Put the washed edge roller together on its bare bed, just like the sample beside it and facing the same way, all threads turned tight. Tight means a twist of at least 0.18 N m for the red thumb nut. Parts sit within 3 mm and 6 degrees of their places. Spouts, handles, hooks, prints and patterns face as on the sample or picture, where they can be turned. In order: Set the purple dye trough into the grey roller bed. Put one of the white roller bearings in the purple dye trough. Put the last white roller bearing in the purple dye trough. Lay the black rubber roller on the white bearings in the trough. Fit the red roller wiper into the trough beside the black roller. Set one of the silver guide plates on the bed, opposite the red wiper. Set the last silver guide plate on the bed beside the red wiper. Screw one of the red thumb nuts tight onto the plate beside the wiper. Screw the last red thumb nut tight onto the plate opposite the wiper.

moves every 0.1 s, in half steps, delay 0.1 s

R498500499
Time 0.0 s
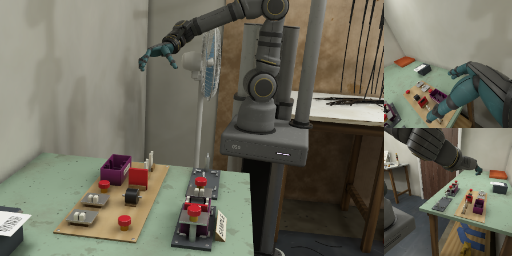C517 R481542557519555418402502479081t513490603i518589604m503590605e571493596

B500501498
B500504493
B501509485
B502514477
B503518469
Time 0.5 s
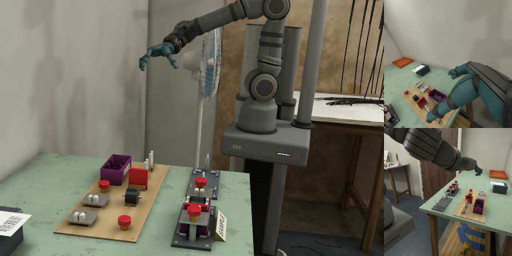C517 R482542559515554417401502483081t513490603i518589604m503590605e574493594

B503522462
B503526455
B504530449
B505534443
B506537438
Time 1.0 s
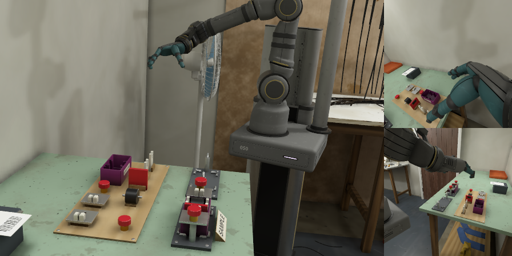C517 R488542569501554416400502500081t513490603i518589604m503590605e585493587

B507540432
B507542428
B507545424
R499500497 B508546421
B509548418
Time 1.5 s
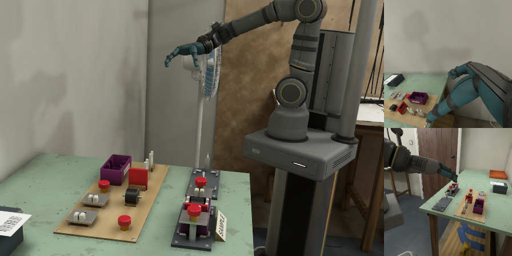C517 R501542581478554419404502527081t513490603i518589604m503590605e599493573

B509549416
B508550415
B509549415
B509549416
B509549417
